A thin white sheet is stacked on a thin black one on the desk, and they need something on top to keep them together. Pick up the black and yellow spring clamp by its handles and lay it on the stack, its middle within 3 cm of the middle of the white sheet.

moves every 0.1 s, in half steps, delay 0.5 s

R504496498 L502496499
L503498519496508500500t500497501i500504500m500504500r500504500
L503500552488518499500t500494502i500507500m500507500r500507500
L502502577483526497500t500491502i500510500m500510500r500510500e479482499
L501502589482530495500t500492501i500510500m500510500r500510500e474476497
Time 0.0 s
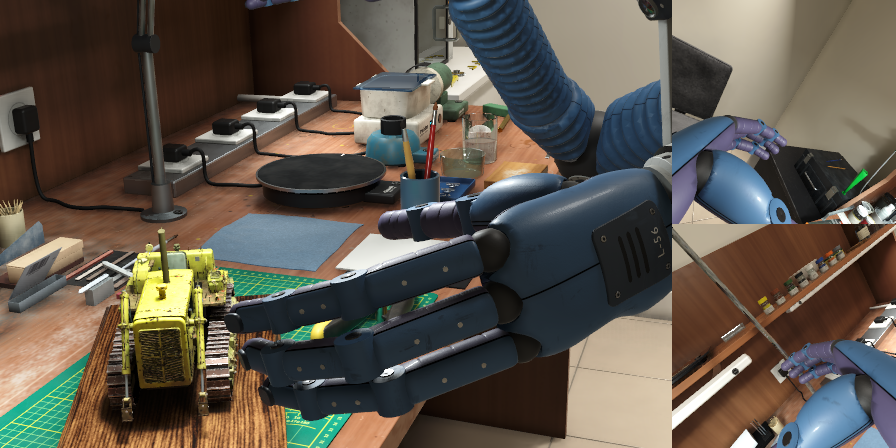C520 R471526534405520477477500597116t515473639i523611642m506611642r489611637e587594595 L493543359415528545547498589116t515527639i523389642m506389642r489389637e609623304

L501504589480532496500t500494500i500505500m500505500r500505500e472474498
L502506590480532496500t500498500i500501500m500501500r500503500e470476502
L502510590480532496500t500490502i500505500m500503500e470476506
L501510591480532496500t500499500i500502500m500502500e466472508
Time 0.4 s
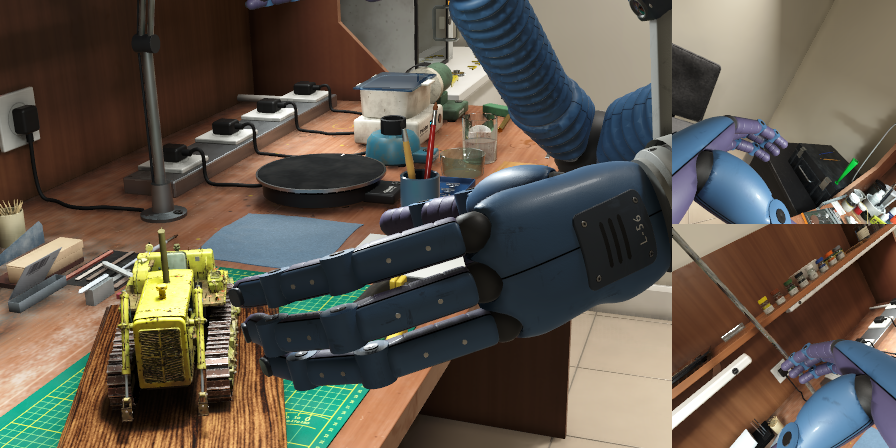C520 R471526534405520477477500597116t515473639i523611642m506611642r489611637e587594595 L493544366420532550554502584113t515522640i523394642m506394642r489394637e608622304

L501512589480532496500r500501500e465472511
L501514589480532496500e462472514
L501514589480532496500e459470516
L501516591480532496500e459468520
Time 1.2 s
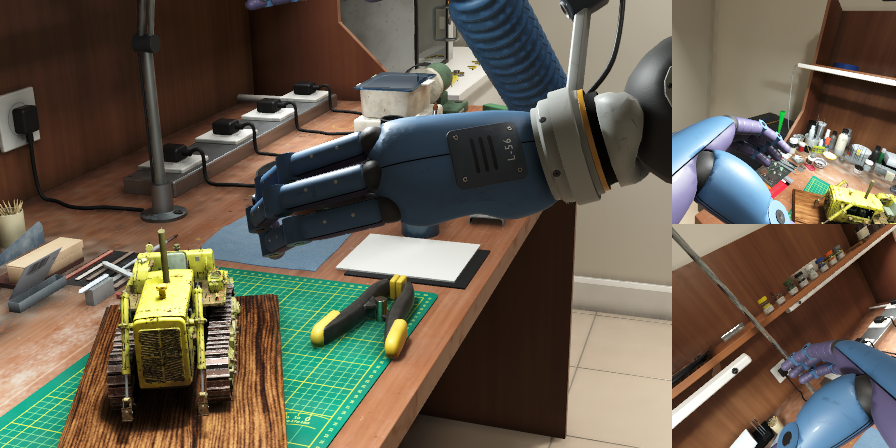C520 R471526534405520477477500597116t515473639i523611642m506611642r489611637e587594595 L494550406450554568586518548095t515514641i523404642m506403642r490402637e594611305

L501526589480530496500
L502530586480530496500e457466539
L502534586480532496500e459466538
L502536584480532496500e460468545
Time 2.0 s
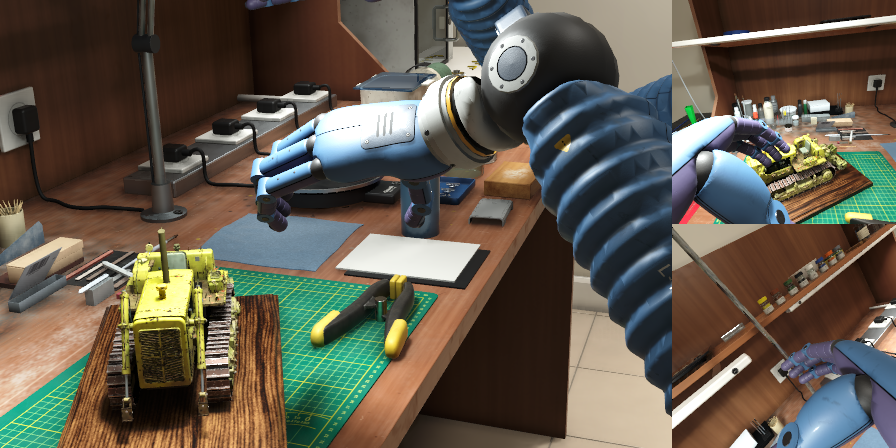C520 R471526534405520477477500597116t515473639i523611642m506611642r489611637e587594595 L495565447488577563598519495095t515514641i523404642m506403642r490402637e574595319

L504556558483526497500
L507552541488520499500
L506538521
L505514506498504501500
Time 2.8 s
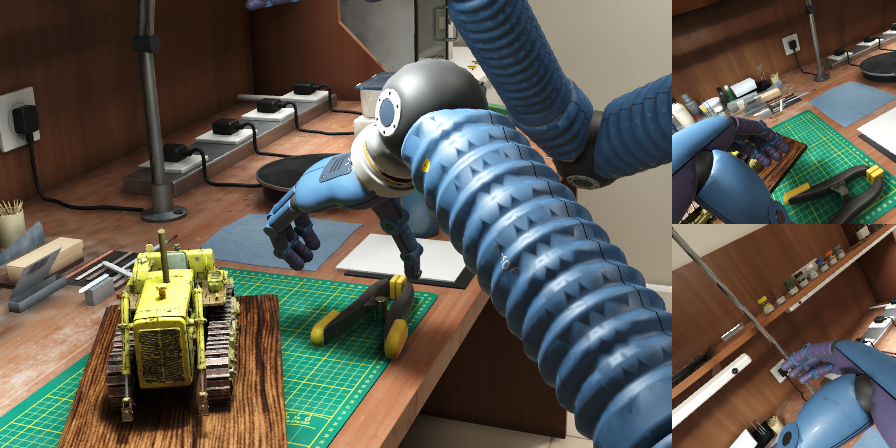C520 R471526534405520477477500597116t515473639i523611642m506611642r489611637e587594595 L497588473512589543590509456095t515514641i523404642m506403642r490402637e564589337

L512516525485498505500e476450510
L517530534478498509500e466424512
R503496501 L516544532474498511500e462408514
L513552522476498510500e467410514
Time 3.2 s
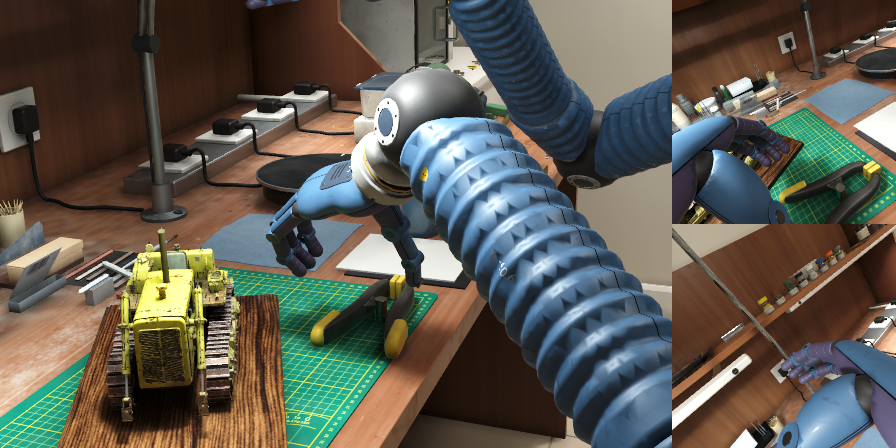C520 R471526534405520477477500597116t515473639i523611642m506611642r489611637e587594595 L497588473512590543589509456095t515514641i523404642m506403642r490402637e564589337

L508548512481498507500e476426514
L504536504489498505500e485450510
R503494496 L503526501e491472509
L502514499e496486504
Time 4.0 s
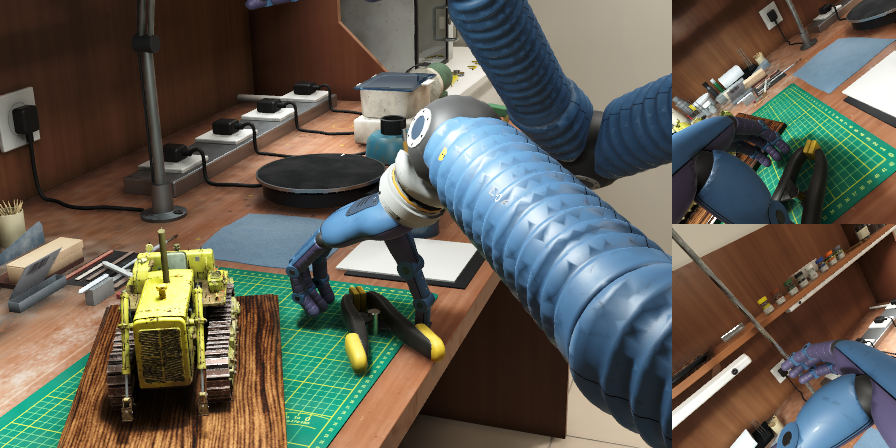C520 R471526534405520477477500597116t515473639i523611642m506611642r489611637e587594595 L500605480502598521590507456096t515514641i523403642m506403642r490402637e554562339

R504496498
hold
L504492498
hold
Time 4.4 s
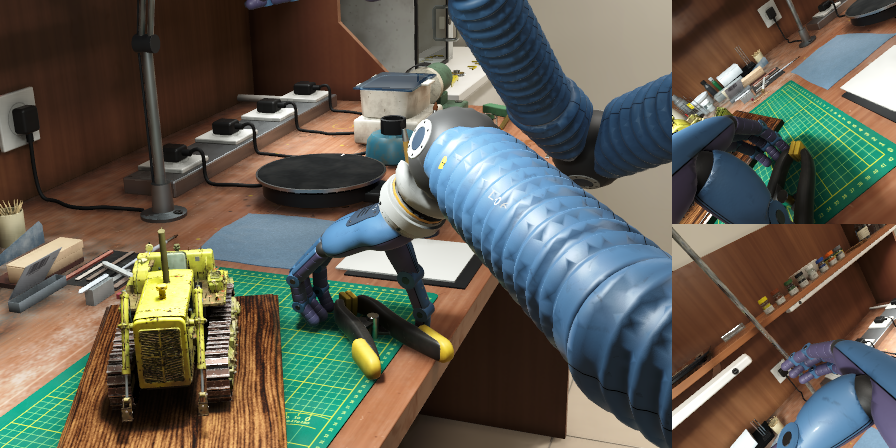C520 R471526534405520477477500597116t515473639i523611642m506611642r489611637e587594595 L500606480503598521590507456096t515514641i523403642m506403642r490402637e554561339

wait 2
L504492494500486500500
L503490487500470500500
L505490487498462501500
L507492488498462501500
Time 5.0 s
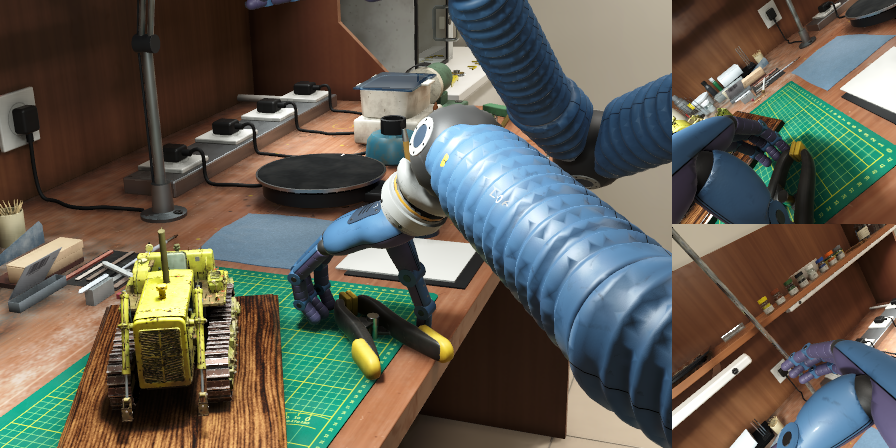C520 R471526534405520477477500597116t515473639i523611642m506611642r489611637e587594595 L500605480503598521590507456096t515514641i523403642m506403642r490402637e554561339

L507492488498464501500
L506494486500464500500e495502521
L506496486500464500500
L509498487498462501500
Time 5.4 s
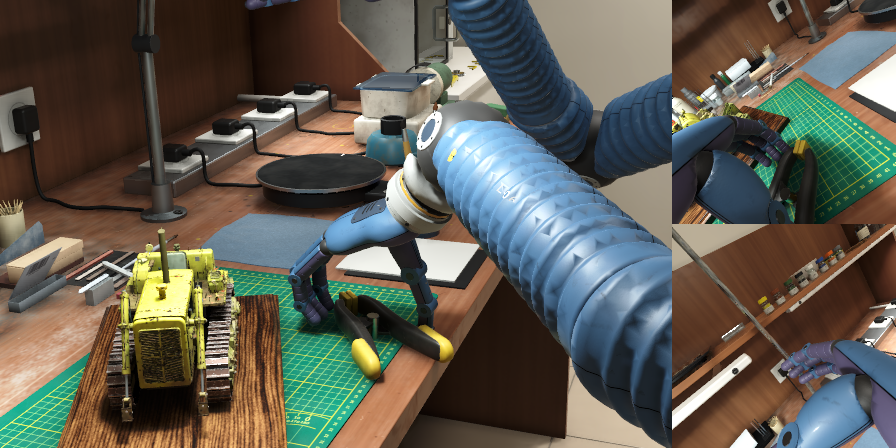C520 R471526534405520477477500597116t515473639i523611642m506611642r489611637e587594595 L500604478500598521595507469096t515514641i523403642m506403642r490402637e554562340

L509498487498462501500
L510498488498464501500e495506531
L509498487498464501500e495504531
L509500487498466501500e495506531
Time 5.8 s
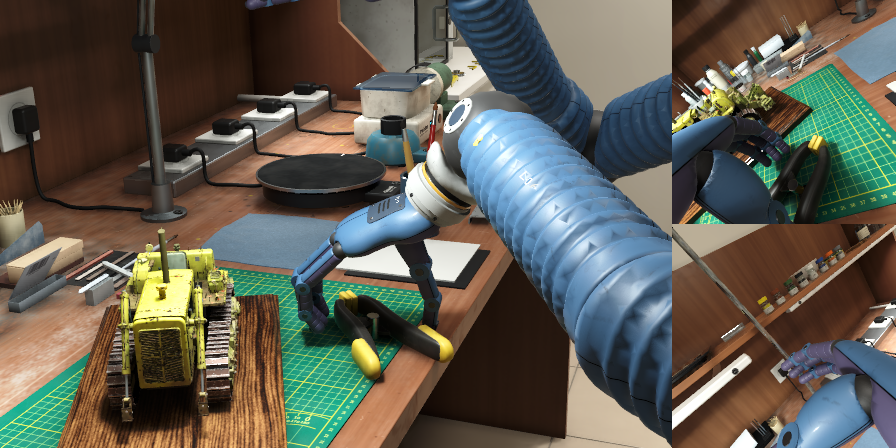C520 R471526534405520477477500597116t515473639i523611642m506611642r489611637e587594595 L501604476494598520600507496096t515514641i523403642m506403642r490402637e553563342

L509504487500478500500
L508504485
L505502488
L504498496
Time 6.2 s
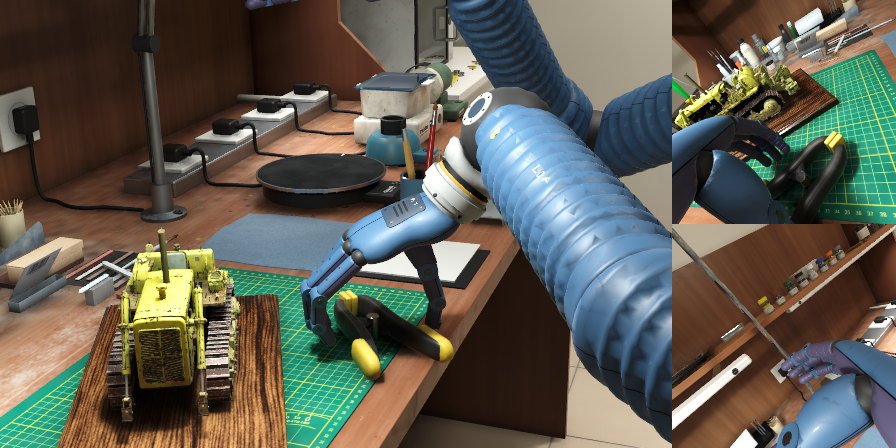C520 R471526534405520477477500597116t515473639i523611642m506611642r489611637e587594595 L502604473489598517597507523096t515514641i523403642m506403642r490402637e552564347

hold
hold
Lt500498503i500502500m500502500r500502500
Lt500494501i500505500m500505500r500505500
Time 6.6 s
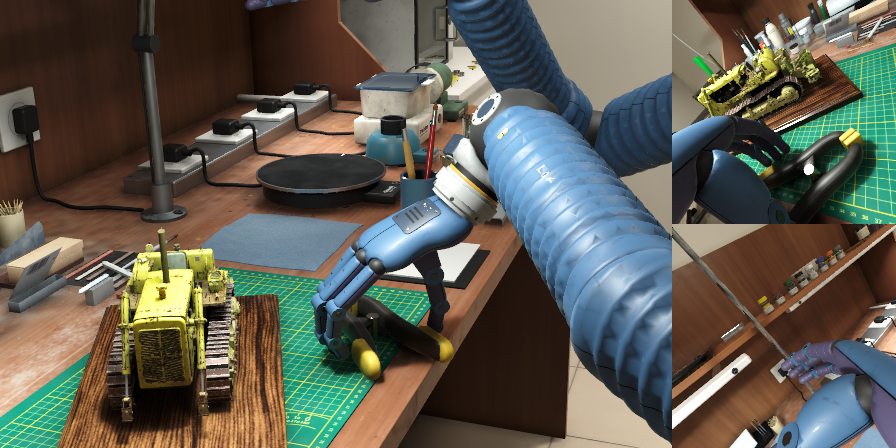C520 R471526534405520477477500597116t515473639i523611642m506611642r489611637e587594595 L503605470487598515593507536096t515514641i523403642m506403642r490402637e553566348

Lt500489500i500508500m500508500r500508500
Lt500487499i500510500m500510500r500510500
Lt499496499i500511500m500511500r500511500
Lt499497500i500511500m500511500r500511500
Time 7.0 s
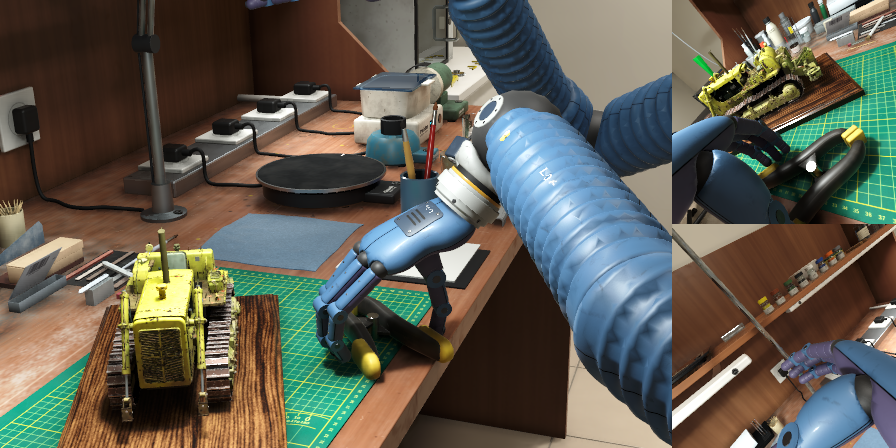C520 R471526534405520477477500597116t515473639i523611642m506611642r489611637e587594595 L503605470487598515593507536096t515514641i523403642m506403642r490402637e553566348

Lt500497498i500511500m500511500r500511500
Lt501497498i500511500m500511500r500511500
Lt500501500i500501500m500501500r500501500
Lt499494502i500502499m500501499r500501499
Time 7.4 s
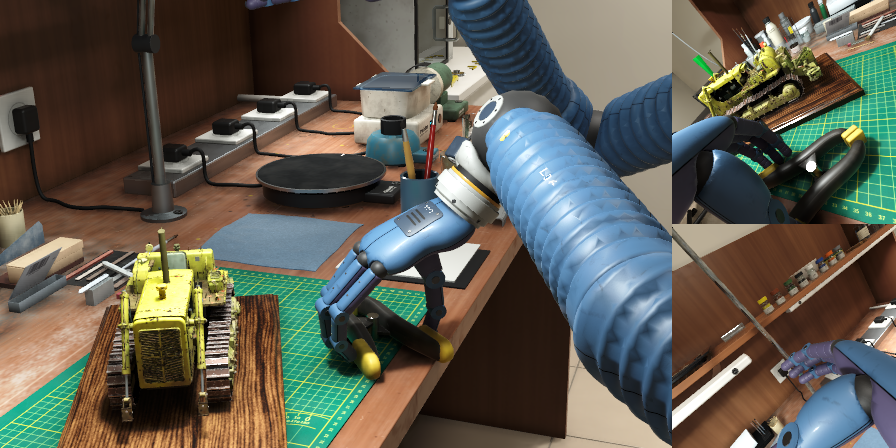C520 R471526534405520477477500597116t515473639i523611642m506611642r489611637e587594595 L503605470487598515593507536077t515504642i523411642m506411642r490410637e553566348

Lt499485504i499504498m500501498r500501499
Lt499481504i499508498m500504498
Lr500502500
Lm500505499
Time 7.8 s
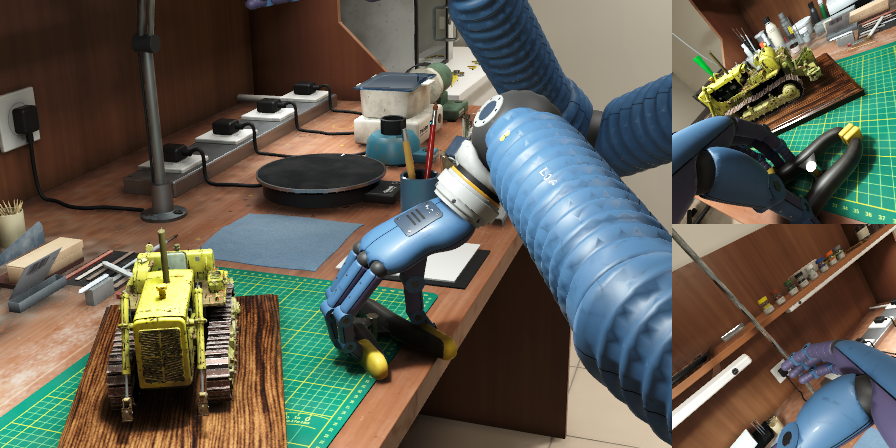C520 R471526534405520477477500597116t515473639i523611642m506611642r489611637e587594595 L503605470487598515593507536069t515506641i523423643m506422643r489421638e553566348

hold
hold
L503478501
L504458507e488454512
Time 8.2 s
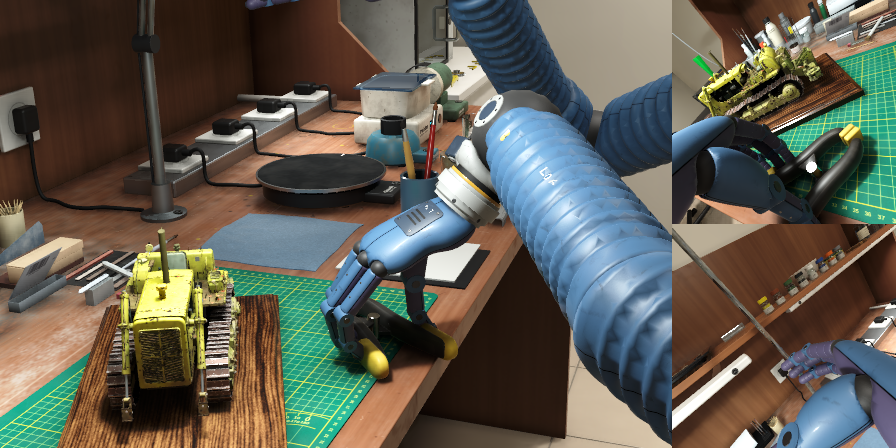C520 R471526534405520477477500597116t515473639i523611642m506611642r489611637e587594595 L503605470487598515593507536068t515505642i523423642m506421642r489420638e553566348

L505446520498510501500e482424513
L506446530498520501500e486436516
L509458540500530500500e492468515
L508466547502536499500e495484518
L509476549502538499500e496492520
L510480551500538500500e495494522
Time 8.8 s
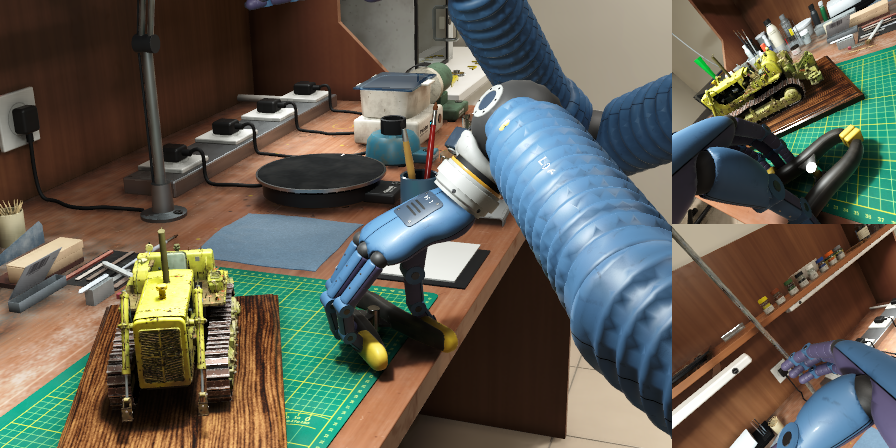C520 R471526534405520477477500597116t515473639i523611642m506611642r489611637e587594595 L503600471487598515593507535067t514504642i523423642m506421642r489419638e551557349

L511486553500538500500e496498524
L510490555503536501500e497502526
L510492555503536501500
L509496554502538499500
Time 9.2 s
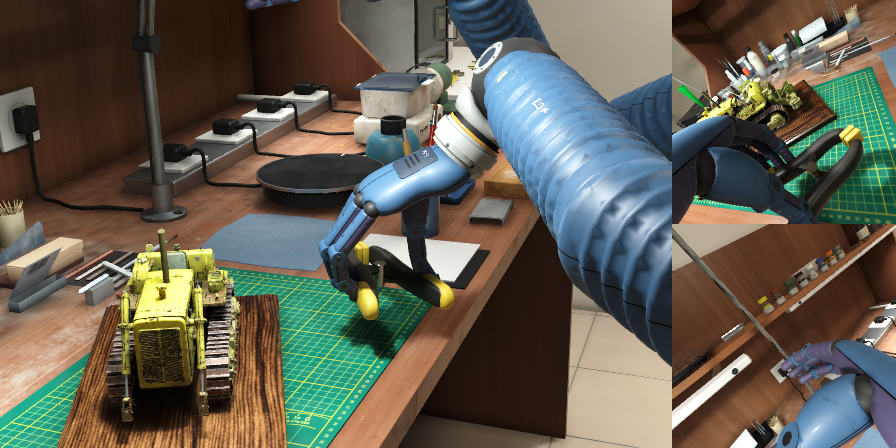C520 R471526534405520477477500597116t515473639i523611642m506611642r489611637e587594595 L505593480491598517599507513067t514504642i523423642m506421642r489419638e549551351

L509496554502538499500
L509498554503538501500
L510500555501538502500e497506539
L509502554500538500500e497502539
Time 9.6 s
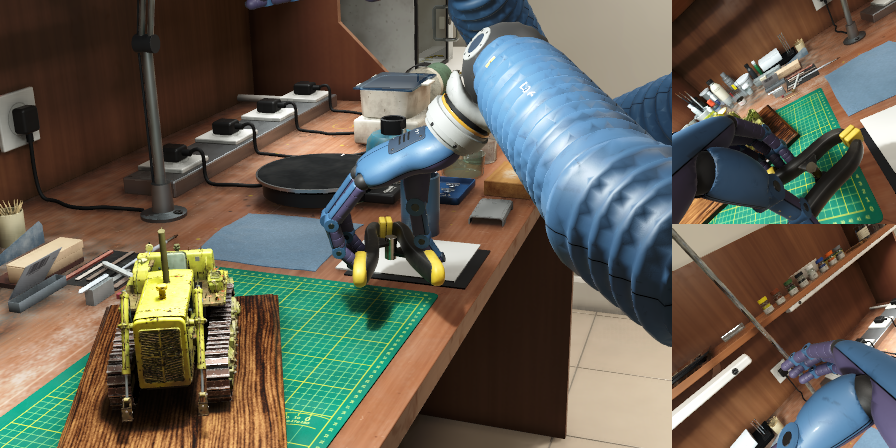C520 R471526534405520477477500597116t515473639i523611642m506611642r489611637e587594595 L506591491495598519599507489067t514504642i523423642m506421642r489419638e549550355

L509504554502538499500e498504541
L511508555502536499500
L511512555502530499500
L511516555503526501500
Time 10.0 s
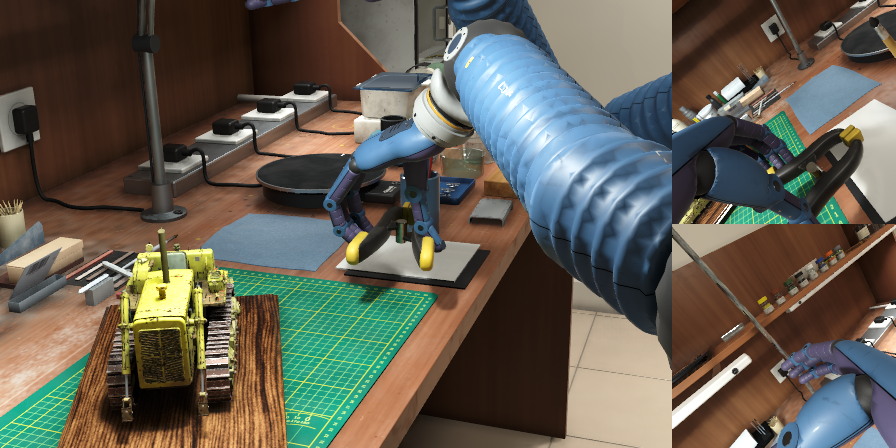C520 R471526534405520477477500597116t515473639i523611642m506611642r489611637e587594595 L508591504502598519591507458067t514504642i523423642m506421642r489419638e548551362

L508522547501514502500
L507524537
L507514519500500500500
hold
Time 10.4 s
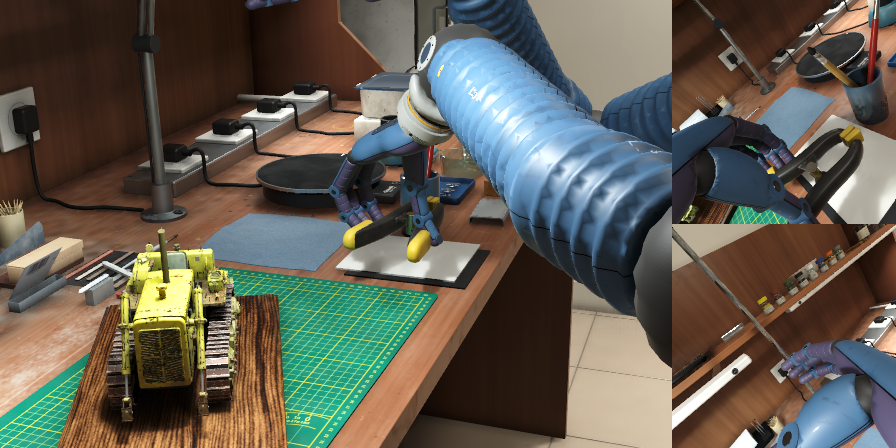C520 R471526534405520477477500597116t515473639i523611642m506611642r489611637e587594595 L510594516507598518576506435067t514504642i523423642m506421642r489419638e548552371

L501496497
hold
hold
hold
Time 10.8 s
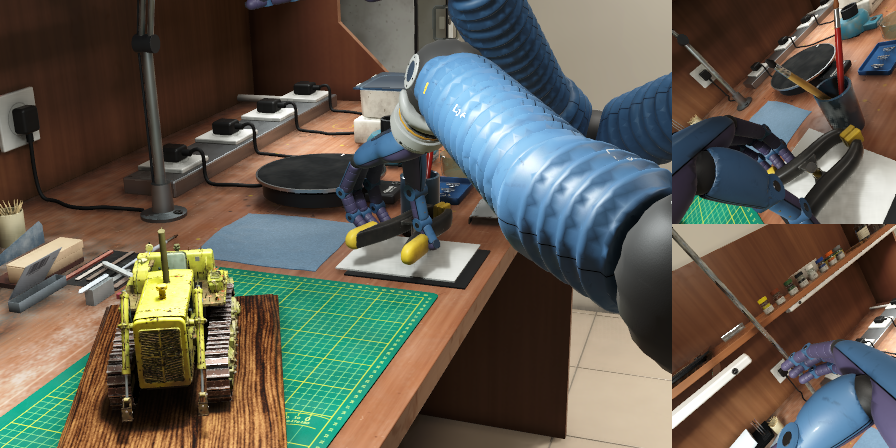C520 R471526534405520477477500597116t515473639i523611642m506611642r489611637e587594595 L511598525509598517570506429067t514504642i523423642m506421642r489419638e548554377

L502506499
L504514498
L504518498
L502514499e502510508
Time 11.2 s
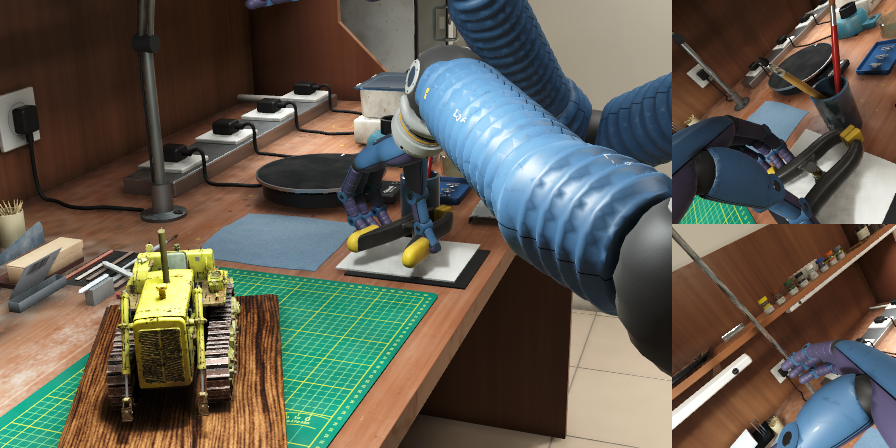C520 R471526534405520477477500597116t515473639i523611642m506611642r489611637e587594595 L512599526509598517570506429067t514504642i523423642m506421642r489419638e548555378

L502512499e502508508
L502508499e503508510
Le502506508
hold
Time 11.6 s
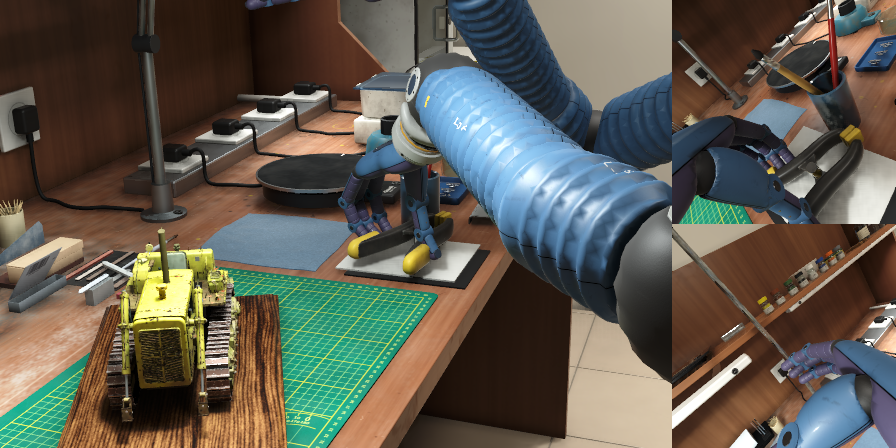C520 R471526534405520477477500597116t515473639i523611642m506611642r489611637e587594595 L512602526509598517570506429067t514504642i523423642m506421642r489419638e549556378

hold
hold
Lt501489503i500506499m500504499r500503499
L504496498t500496501i500502500m500501500r500501500
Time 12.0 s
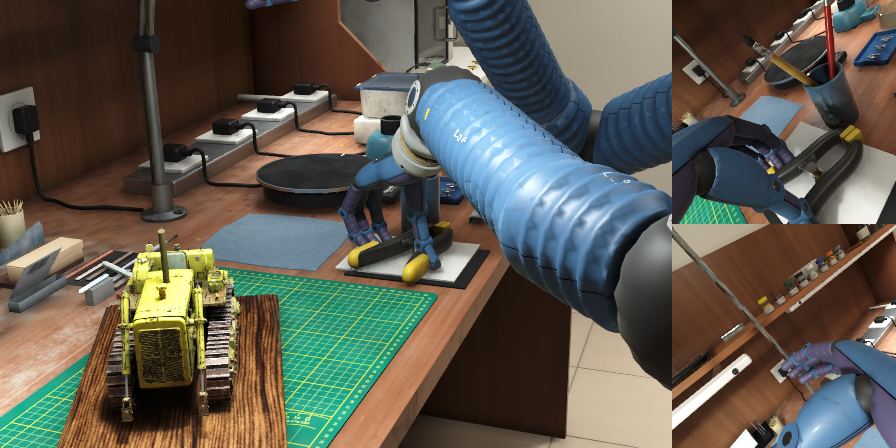C520 R471526534405520477477500597116t515473639i523611642m506611642r489611637e587594595 L512605526509598517570506429068t514504642i523423642m506421642r489419638e549558378

Lt500501500i500499500m500499500r500499500
L502494499
L502492499t500501500i500499500m500499500r500499500
L502488499i500499500m500499500r500499500
L503474496t500503500i500497500m500497500r500497500
L505456493503500501500t500505502i500491500m500492500r500491500
L510436484511498504500t500507501i500485500m500487500r500487500
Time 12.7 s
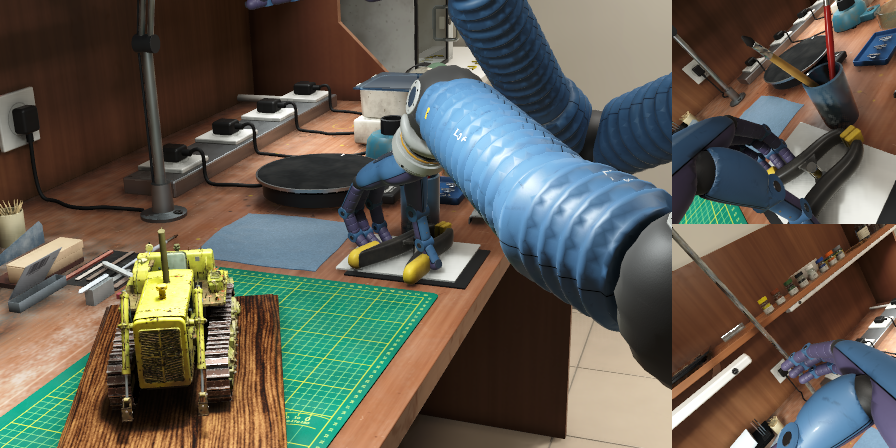C520 R471526534405520477477500597116t515473639i523611642m506611642r489611637e587594595 L512605526509598517570506429070t514505642i523422642m506420642r489419638e549557378

L513424471519498506500t500511498i500485500m500487500r500488500e497488454
L519424457526496507500t500508497i500491500e498468428
L523428448531496509500t501503498e502478410
L528436439534496510500e507490403
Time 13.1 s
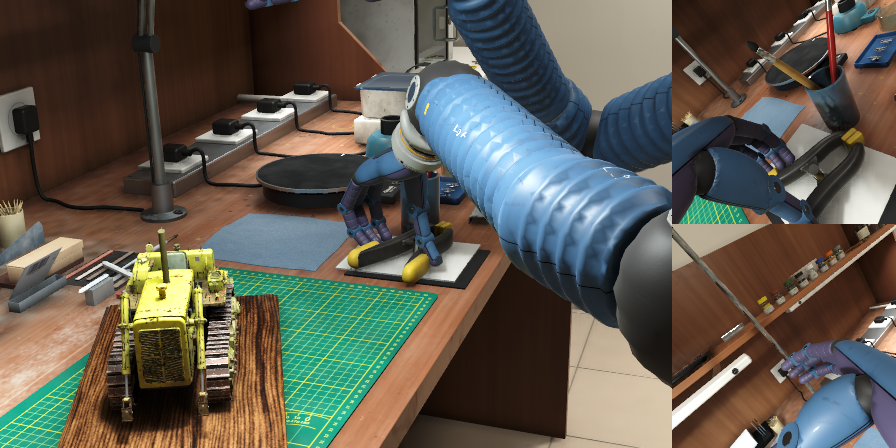C520 R471526534405520477477500597116t515473639i523611642m506611642r489611637e586594595 L512602526509598517570506429072t514507642i523420642m506418642r489417638e549556378

L531444436534496510500t501497500e513512404
L529454441530496507500t500498499e515516419
L523468453524498504500t500499499e515512435
L514480473513500503500e508502467
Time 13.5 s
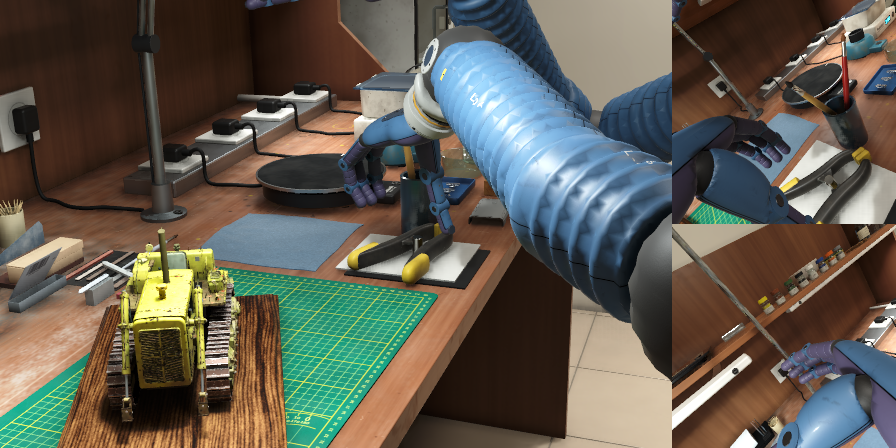C520 R471526534405520477476500597116t515473639i523611642m506611642r489611637e587594595 L514588521504596529571518432098t514517641i523404642m506404642r489403638e548552366

R503496501 Le501500493
L504498500500500500500
hold
hold
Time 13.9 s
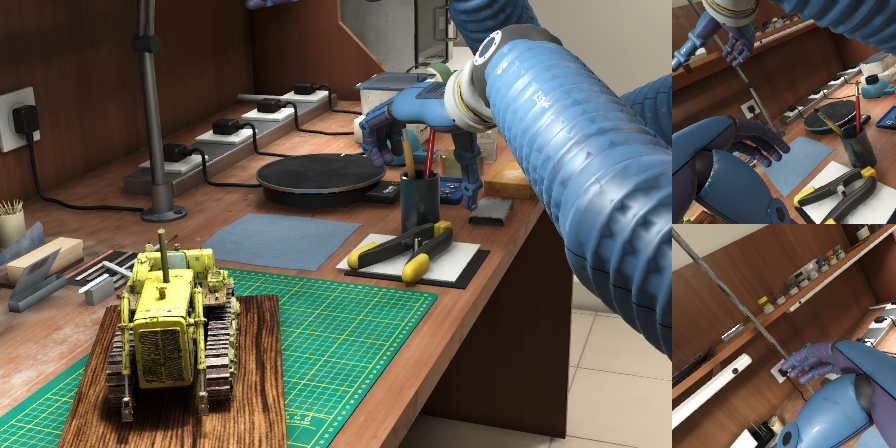C520 R471526534405520477476500597116t515473639i523611642m506611642r489611637e587594595 L519576509496586551571539441096t515515641i523404642m506403642r489403638e551552345

hold
L502496499
R504496498
hold
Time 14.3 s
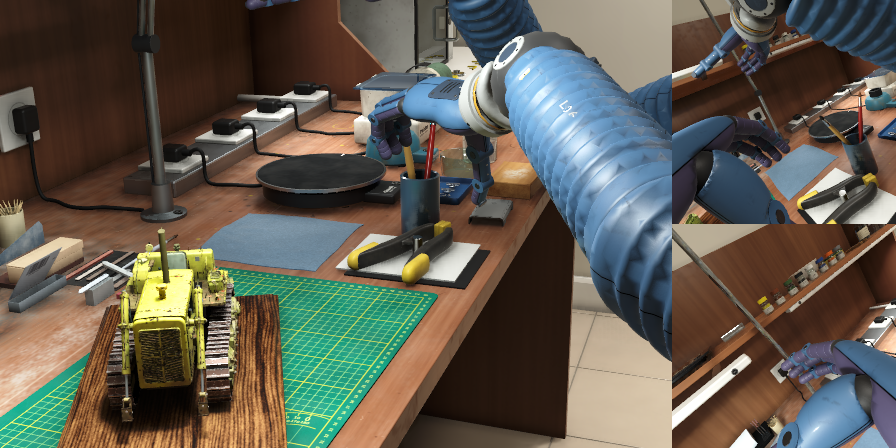C520 R471527534405520477476500597116t515473639i523611642m506611642r489611637e587594595 L520574506495583556571543443096t515514641i523404642m506403642r489403638e552553340

hold
hold
hold
hold
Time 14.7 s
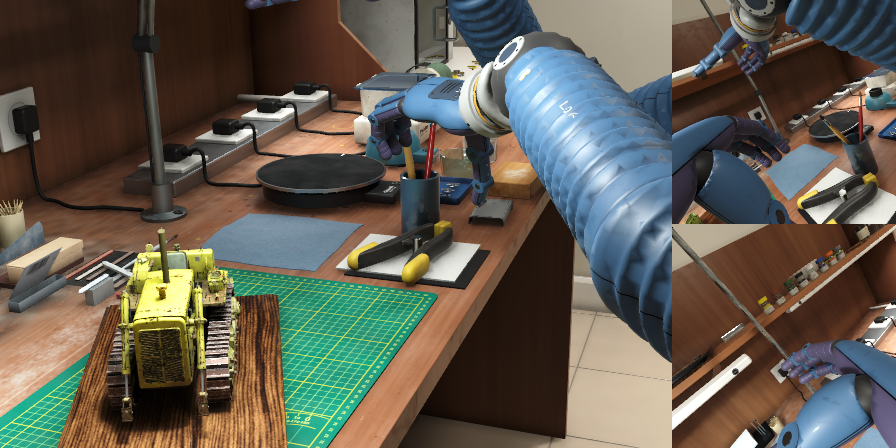C520 R471526534405520477477500597116t515473639i523611642m506611642r489611637e587594595 L520574506495583556571543443096t515514641i523404642m506403642r489403638e552553340

hold
hold
hold
hold
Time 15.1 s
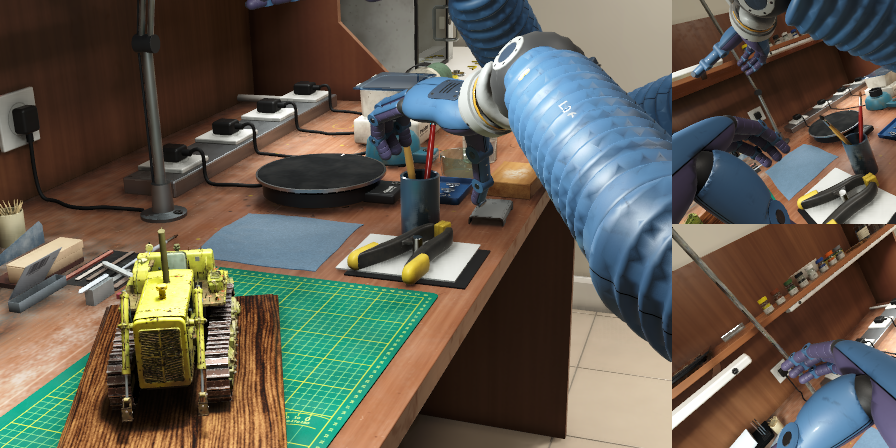C520 R471526534405520477477500597116t515473639i523611642m506611642r489611637e587594595 L520574506495583556571543443096t515514641i523404642m506403642r489403638e552553340

hold
hold
hold
hold
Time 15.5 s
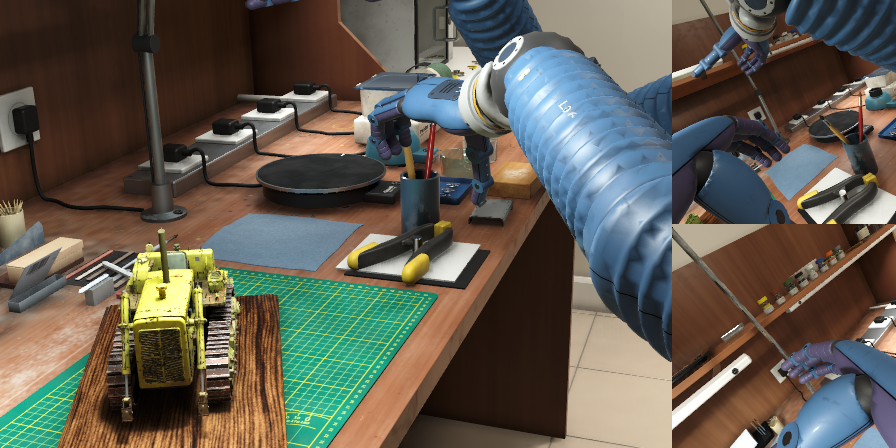C520 R471526534405520477477500597116t515473639i523611642m506611642r489611637e587594595 L520574506495583556571543443096t515514641i523404642m506403642r489403638e552553340

done
